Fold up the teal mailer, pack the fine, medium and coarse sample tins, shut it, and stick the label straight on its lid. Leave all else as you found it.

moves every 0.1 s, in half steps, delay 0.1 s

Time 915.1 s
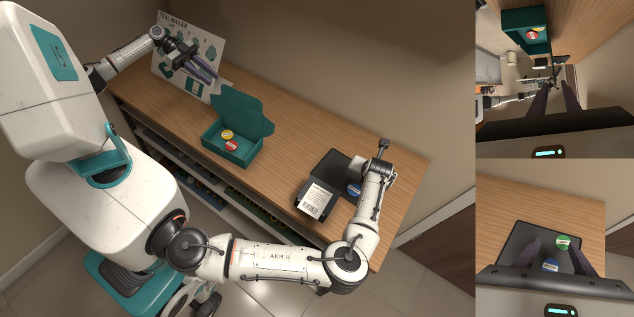C557 R624707373530582549585500447072e559643281 L480664447579535449553504585034e373651430

R520500497
hold
hold
R513536513 L529514482
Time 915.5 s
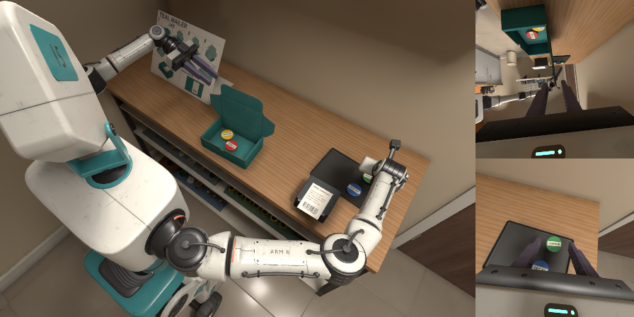C557 R627707373531582548585500447072e559643282 L480664447579535449553504585034e373651430

R526568524 L556526462
R524568526 L565530457
R515542519 L558526464
R507518510 L533514478
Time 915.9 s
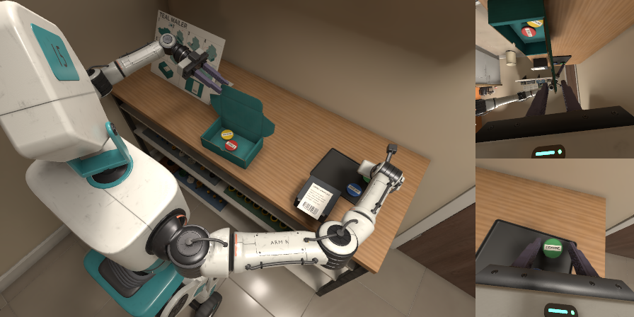C557 R631720378531582548585500447072e559650293 L493670439578535449553504584034e379654430

L510504493
R500500500
R500500500500502500468 L498500500500500500466
hold
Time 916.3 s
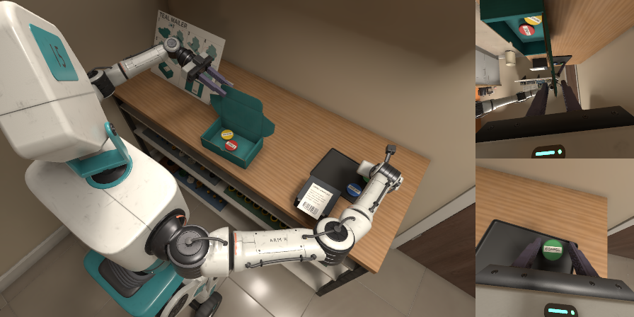C557 R632721378531582548584500446072e559650294 L494670438578535449553504585034e380655430

hold
hold
hold
hold
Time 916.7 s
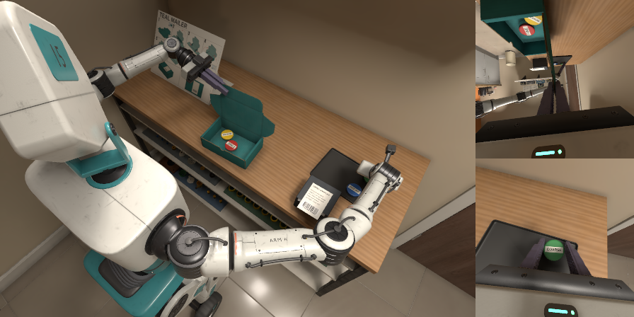C557 R632720378531582548584500446052e559650294 L494670438578535449553504585002e380655430

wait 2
R500492500
R494454500e503474486
R484418501e504452472
R450428503
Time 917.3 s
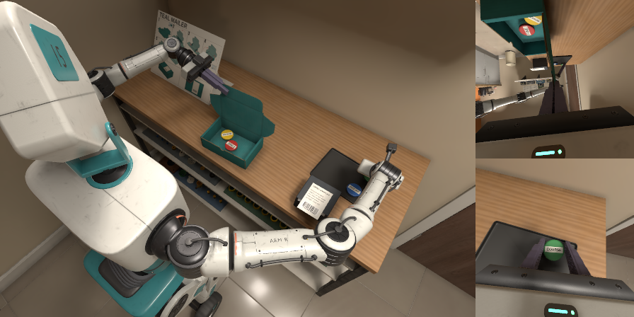C557 R631714379532582548584499446052e559645290 L494670438578535449553504584002e380655430

R414460510
R399482513
R395490513
R393494511500498502500
